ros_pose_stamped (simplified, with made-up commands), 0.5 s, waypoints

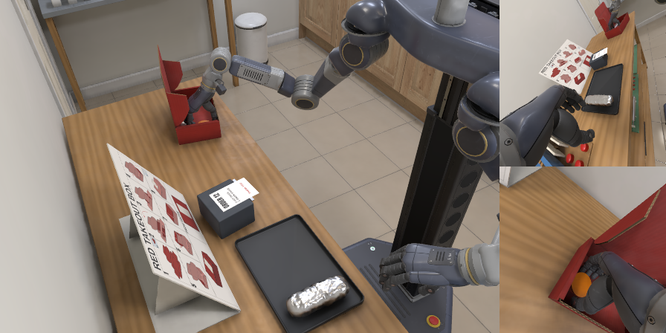R 473 -514 37, -13 3 -99, 97 -18 -14, 51, tips 15 14 124, 21 80 126, 3 80 126, -13 82 122, -27 82 109. L 353 344 192, 13 -16 -98, -62 76 -20, 50, tips 15 -15 125, 21 -79 125, 4 -80 125, -12 -80 122, -27 -82 109. Base. Camera 768 652 916, -27 -69 -67, -91 41 -6
right_pose: {position: {x: 0.4730, y: -0.5136, z: 0.0370}, orientation: {x: -0.768, y: -0.637, z: 0.043, w: 0.053}}
right_gripper: {position: 0.0515}
right_thumb: {thumb_x: 0.0150, thumb_y: 0.0135, thumb_z: 0.1244}
right_index: {index_x: 0.0211, index_y: 0.0798, index_z: 0.1257}
right_middle: {middle_x: 0.0033, middle_y: 0.0802, middle_z: 0.1258}
right_ring: {ring_x: -0.0125, ring_y: 0.0819, ring_z: 0.1217}
right_little: {little_x: -0.0274, little_y: 0.0817, little_z: 0.1094}
left_pose: {position: {x: 0.3527, y: 0.3437, z: 0.1924}, orientation: {x: -0.334, y: 0.937, z: -0.097, w: 0.035}}
left_gripper: {position: 0.0496}
left_thumb: {thumb_x: 0.0148, thumb_y: -0.0148, thumb_z: 0.1246}
left_index: {index_x: 0.0208, index_y: -0.0794, index_z: 0.1252}
left_middle: {middle_x: 0.0040, middle_y: -0.0795, middle_z: 0.1252}
left_ring: {ring_x: -0.0124, ring_y: -0.0804, ring_z: 0.1218}
left_little: {little_x: -0.0273, little_y: -0.0821, little_z: 0.1095}
base: {forward: 0.0000, left: 0.0000, turn_left: 0.000}

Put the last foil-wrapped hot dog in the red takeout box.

right_pose: {position: {x: 0.4686, y: -0.5241, z: 0.1152}, orientation: {x: -0.768, y: -0.637, z: 0.043, w: 0.053}}
right_gripper: {position: 0.0508}
right_thumb: {thumb_x: 0.0150, thumb_y: 0.0145, thumb_z: 0.1244}
right_index: {index_x: 0.0211, index_y: 0.0805, index_z: 0.1257}
right_middle: {middle_x: 0.0041, middle_y: 0.0796, middle_z: 0.1258}
right_ring: {ring_x: -0.0125, ring_y: 0.0800, ring_z: 0.1217}
right_little: {little_x: -0.0275, little_y: 0.0820, little_z: 0.1093}
left_pose: {position: {x: 0.3528, y: 0.3436, z: 0.1924}, orientation: {x: -0.334, y: 0.937, z: -0.097, w: 0.035}}
left_gripper: {position: 0.0499}
left_thumb: {thumb_x: 0.0149, thumb_y: -0.0146, thumb_z: 0.1247}
left_index: {index_x: 0.0216, index_y: -0.0794, index_z: 0.1257}
left_middle: {middle_x: 0.0040, middle_y: -0.0788, middle_z: 0.1253}
left_ring: {ring_x: -0.0124, ring_y: -0.0806, ring_z: 0.1217}
left_little: {little_x: -0.0274, little_y: -0.0826, little_z: 0.1094}
base: {forward: 0.0000, left: -0.0001, turn_left: 0.000}
